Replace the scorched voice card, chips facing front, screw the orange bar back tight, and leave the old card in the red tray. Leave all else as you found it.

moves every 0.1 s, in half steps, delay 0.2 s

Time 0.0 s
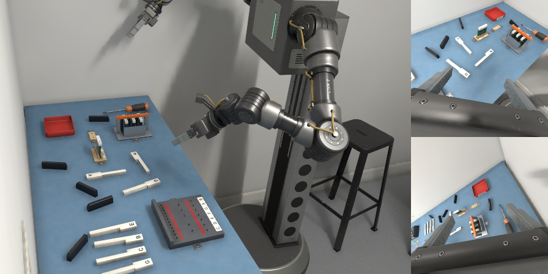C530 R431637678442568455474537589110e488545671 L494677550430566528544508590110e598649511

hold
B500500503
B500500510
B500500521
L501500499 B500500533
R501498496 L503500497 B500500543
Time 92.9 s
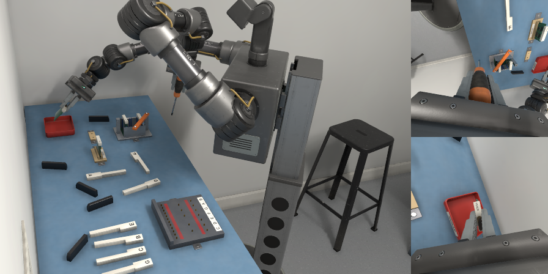C530 R373702625445564446431429486010e472639677 L487659602485595528401484502029e463577534

R500538500
R501526499
R501512499
R501506499500498500534
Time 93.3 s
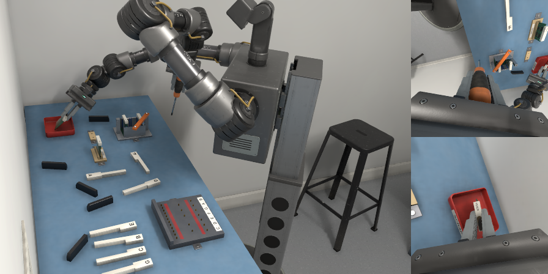C530 R373712625446564446430429486010e472646675 L487659602485595528401484502029e463577534

hold
R500500500500500500500
hold
hold
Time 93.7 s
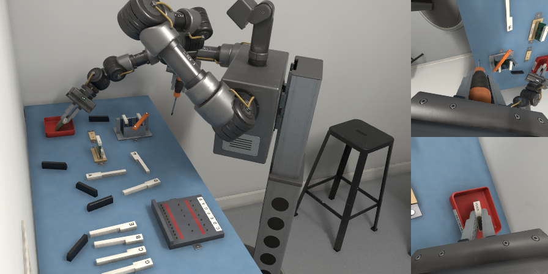C530 R373713625446564445431429486011e472647674 L487659602485595528401484502029e463577534

hold
hold
hold
hold
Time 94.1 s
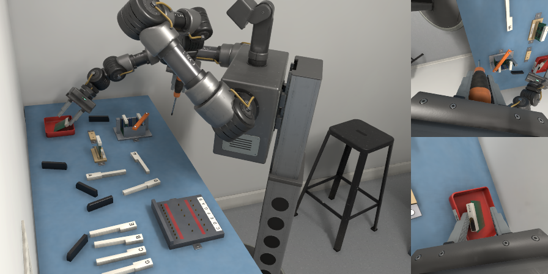C530 R373713625446564446431429486044e472647674 L487659602485595528401484502029e463577534

R508472506500500500490
R521446510501498496500
R542424494503496486500
R562430469506494475500
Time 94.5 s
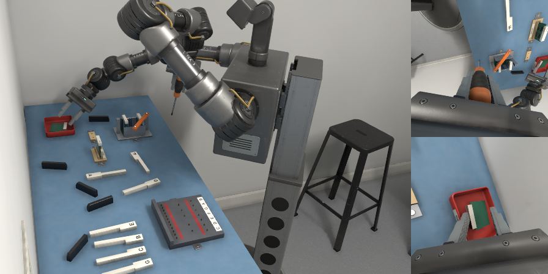C530 R374712625446564446431429486044e472646675 L487659602485595528401484502029e463577534

R576452438510490465500
R582478415513488456500
R583494402514488452500
R582498401514488452500
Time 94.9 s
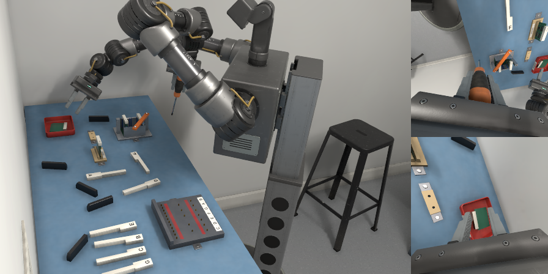C530 R384699621457573446422440481034e473630677 L487659602485595528401484502029e462577534

R580498405514488452500
R576498415514490455500
R568498424514492460500
R559496432513492467500
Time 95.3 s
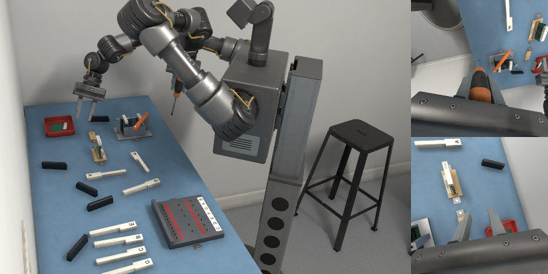C530 R400699602487586451410470470034e470623659 L487659602485595528401484502029e463577534

R549496445510494473500
R538496459508494480500
R523498475504496487500
hold
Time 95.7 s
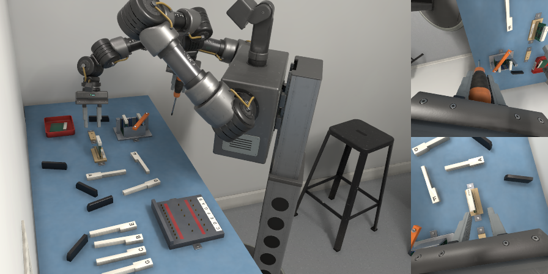C530 R412698588510590459407494464034e470622641 L487659602485595528401484502029e463577534

hold
hold
hold
hold
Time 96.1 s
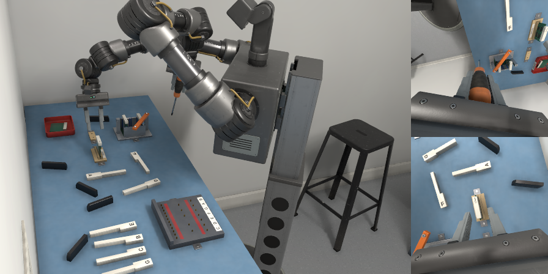C530 R415698585516590461407500462034e470622635 L487659602485595528401484502029e463577534

R506518494
R511536489
R516548484
R513544484
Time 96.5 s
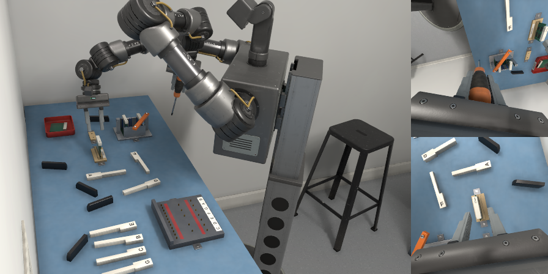C530 R416700585516590461407500462034e470623635 L487659602485595528401484502029e463577534

R510536484
R506526489
R504514493
hold
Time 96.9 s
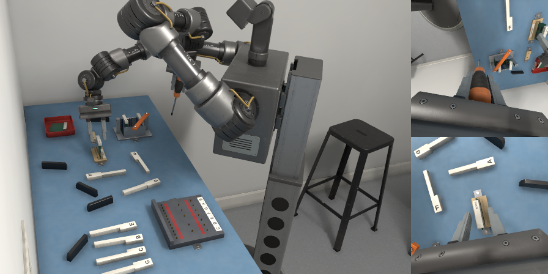C530 R418708582516590460407500462034e469627636 L487659602485595528401484502029e463577534

hold
R499498501500500500465
hold
R500500500
hold
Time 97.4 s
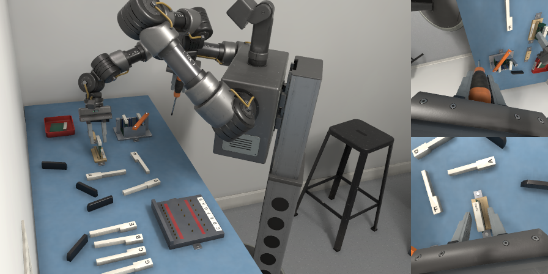C530 R418709581516590460407500462034e469628635 L487659602485595528401484502029e463577534

hold
hold
hold
hold
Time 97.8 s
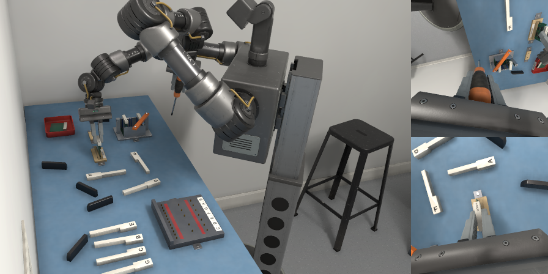C530 R418709581516590460407500462011e469628635 L487659602485595528401484502029e463577534

R500468500
R500436500
R501410501
R506408506
R517422531
R531448559
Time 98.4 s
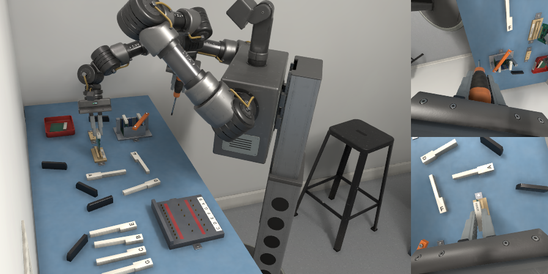C530 R418699581516591461407500462011e470622636 L487659602485595528401484502029e462577534

R541474583
R545490590500498500500
R547498592
R547500589
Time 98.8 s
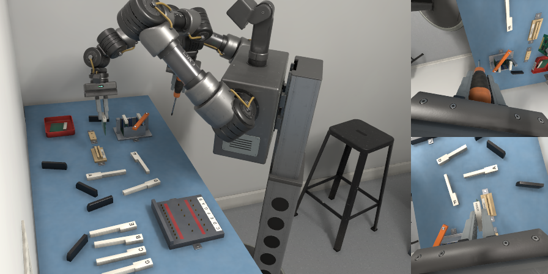C530 R423688591516591461407500462011e473610649 L487659602485595528401484502029e462577534

R547498589
R548498590
R547500589
R544504583e533496578
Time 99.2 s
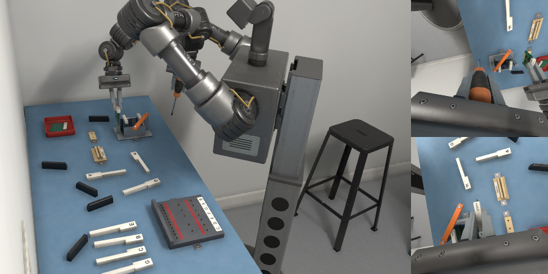C530 R432688609516591461408499462011e478605669 L487659602485595528401484502029e462577534

R534518565
R523534542
R511542520
R503538506
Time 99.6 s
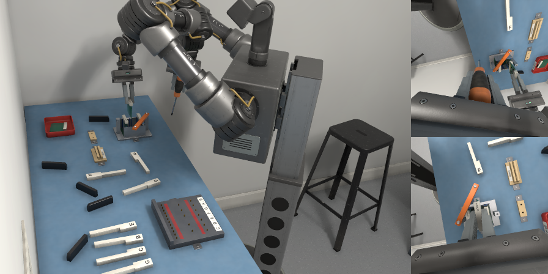C530 R440689625516591461408499462011e484604684 L487659602485595528401484502029e462577534

R500524500
R500510500
hold
hold
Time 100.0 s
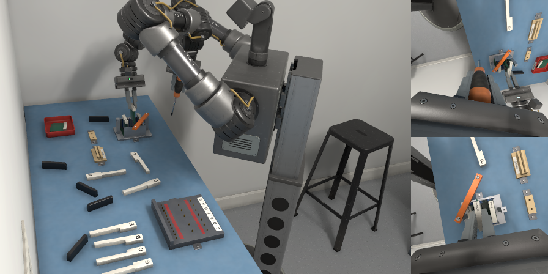C530 R442696627516591461408500462011e484608687 L487659602485595528401484502029e462577534

hold
R500504500
R500508500
R501512499
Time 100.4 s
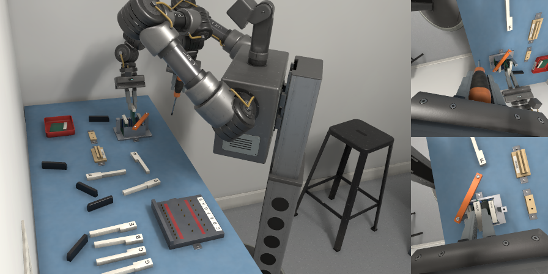C530 R442696628516591461408500462011e484608687 L487659602485595528401484502029e462577534

R501514499
R501516499
R500514500
R500508500
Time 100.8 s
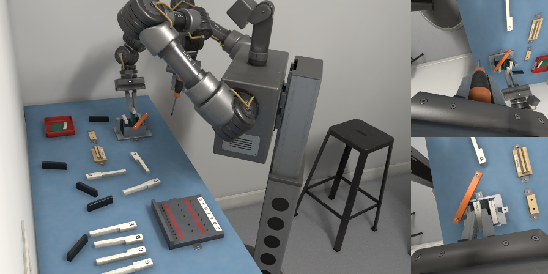C530 R442699627516591461408500462011e483609687 L487659602485595528401484502029e462577534

hold
R500500500
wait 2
R500514500
R500526500
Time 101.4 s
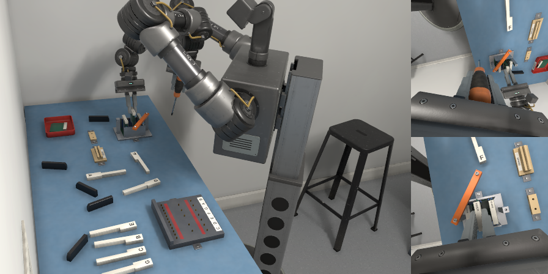C530 R442700627516591461408500462011e483611687 L487659602485595528401484502029e462577534

R500534500
R500530500
R500524500
R500516500
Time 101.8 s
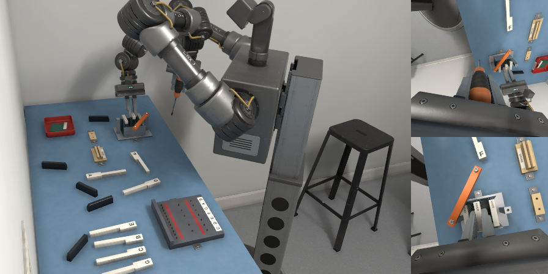C530 R442705627516591461408500461011e482613687 L487659602485595528401484502029e462577534

R500514500
R500512500
R500514500
R503518500
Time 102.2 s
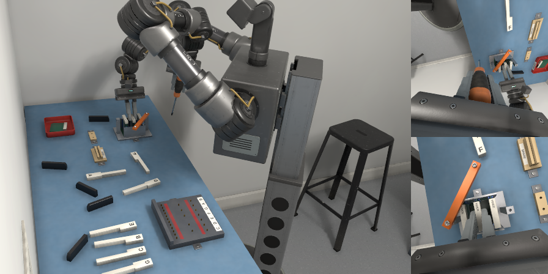C530 R442708627516591461408500462010e481616687 L487659602485595528401484502029e462577534

R503524500
R503530500
hold
hold
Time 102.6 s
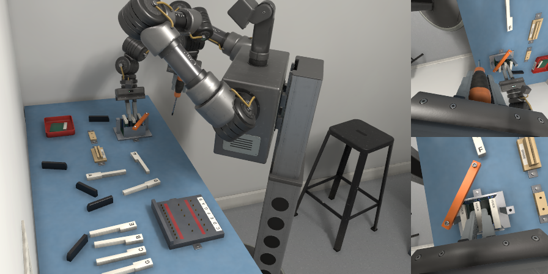C530 R442709627516590460408499462010e481617687 L487659602485595528401484502029e462577534

hold
R501518501
R501508501
R501502501
R503498500
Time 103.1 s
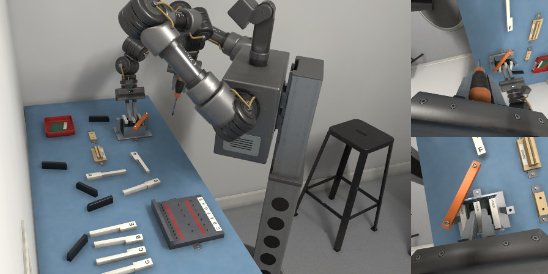C530 R442709627515590460408499462010e481617687 L487659602485595528401484502029e462577534

R501496499
hold
R500494500
hold
hold
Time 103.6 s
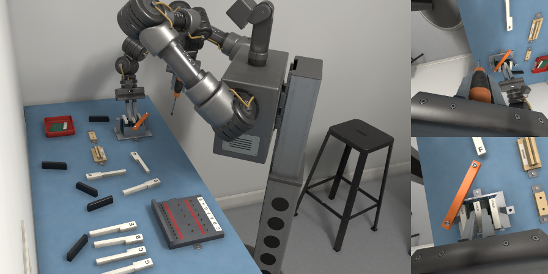C530 R442709627516590460408499462010e481616687 L487659602485595528401484502029e463577534

R501498499500500500500
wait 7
R501500499500500500515
hold
hold
hold
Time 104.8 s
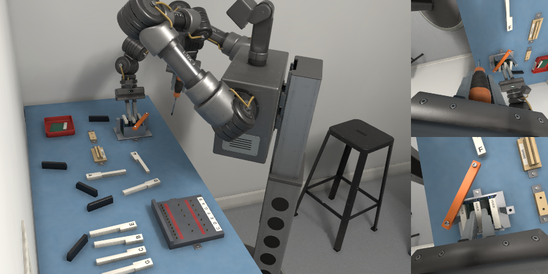C530 R442709627516590460408499462013e481616687 L487659602485595528401484502029e462577534

R500494500501502499500
R503466494503508497500
R507440482504520499500
R517442455506544500500
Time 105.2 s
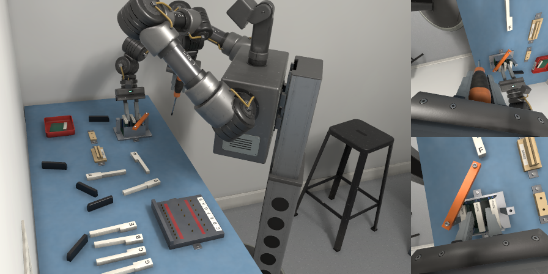C530 R442708627516591461408500462025e481616687 L487659602485595528401484502029e463577534

R524462431507566501500
R527482422504574501500
R522496429501568501504
R517518449499550501500
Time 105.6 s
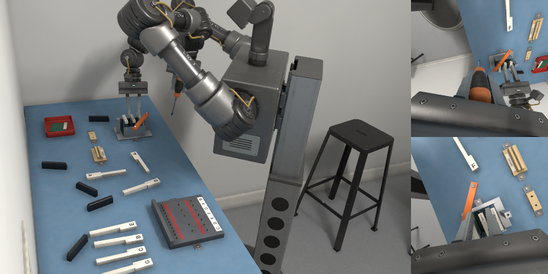C530 R445699619506592461401501487025e483611689 L487659602485595528401484502029e462577534

R510534467497530500500
R506538486499514499500
R501530496500506500470
R500516500
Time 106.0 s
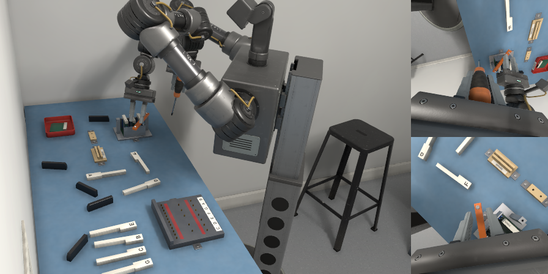C530 R448701609491592462403500523029e481614687 L487659602485595528401484502029e462577534

hold
hold
hold
hold
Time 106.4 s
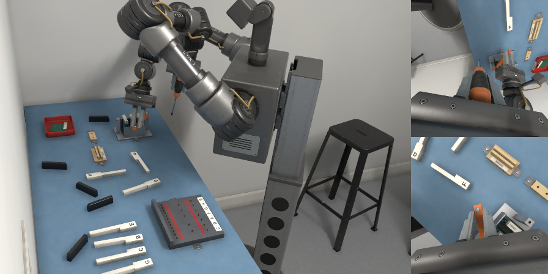C530 R448705608490592462403500526015e480617686 L487659602485595528401484502029e462577534

R499496501494502500500e506498511
R494490503489508503500
R486488506487516504500
R477488509487526504500
R470492513492534503500
